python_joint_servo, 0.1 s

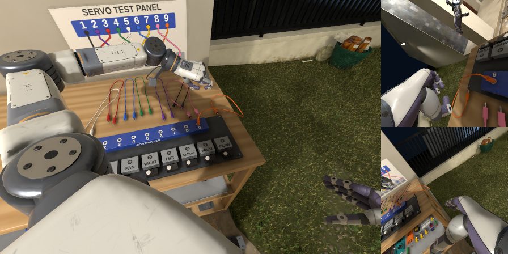R joints 14 67 -25 127 -91 40 -130, 426 -143 106, -21 82 -53, 98 15 -15, 96, tips 15 -12 123, 21 106 124, 4 106 125, -13 107 122, -28 104 102. L joints 80 83 -86 100 -41 42 91, 540 345 139, 46 -20 -86, -23 91 -33, 10, tips 18 -29 107, 17 -65 108, 6 -43 74, -10 -40 66, -21 -39 59. Torso joints 619. Base. Head 40 50. Camera 109 49 526, 49 41 -77, 64 -77 0
right.servo_j([0.241, 1.172, -0.435, 2.225, -1.591, 0.699, -2.263])
right.gripper.move(0.096)
right.move_thumb(0.015, -0.012, 0.123)
right.move_index(0.021, 0.106, 0.124)
right.move_middle(0.004, 0.106, 0.125)
right.move_ring(-0.013, 0.107, 0.122)
right.move_little(-0.028, 0.104, 0.102)
left.servo_j([1.399, 1.454, -1.504, 1.754, -0.707, 0.738, 1.585])
left.gripper.move(0.010)
left.move_thumb(0.018, -0.029, 0.107)
left.move_index(0.017, -0.065, 0.108)
left.move_middle(0.006, -0.043, 0.074)
left.move_ring(-0.010, -0.040, 0.066)
left.move_little(-0.021, -0.039, 0.059)
torso.move(0.619)
base.move(0.000, 0.000, 0.000)
head.move(0.696, 0.874)

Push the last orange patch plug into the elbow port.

left.servo_j([1.549, 1.402, -1.641, 1.700, -0.841, 0.734, 1.936])
left.move_thumb(0.017, -0.029, 0.107)
left.move_index(0.018, -0.065, 0.108)
left.move_middle(0.006, -0.044, 0.074)
left.move_ring(-0.010, -0.040, 0.065)
head.move(0.694, 0.873)
